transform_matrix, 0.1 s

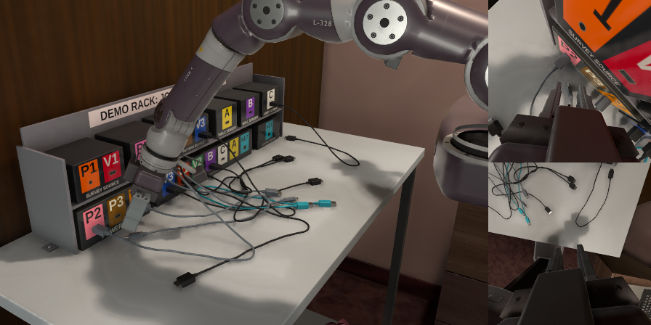R 333 -299 293, 27 11 -96, 35 -94 -1, 29. L 644 281 46, 34 24 -91, 58 -82 0, 32. Base. Camera 42 852 490, 48 -79 -38, -85 -52 1
right matrix: 0.899 0.345 0.269 0.333 0.328 -0.938 0.107 -0.299 0.289 -0.008 -0.957 0.293; gripper: 0.029
left matrix: 0.742 0.575 0.343 0.644 0.521 -0.818 0.244 0.281 0.421 -0.002 -0.907 0.046; gripper: 0.032
base: 0.000 0.000 0.000

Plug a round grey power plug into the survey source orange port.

right matrix: 0.900 0.345 0.268 0.333 0.328 -0.938 0.107 -0.299 0.288 -0.008 -0.958 0.293
left matrix: 0.752 0.561 0.347 0.638 0.508 -0.828 0.238 0.273 0.420 -0.002 -0.907 0.034
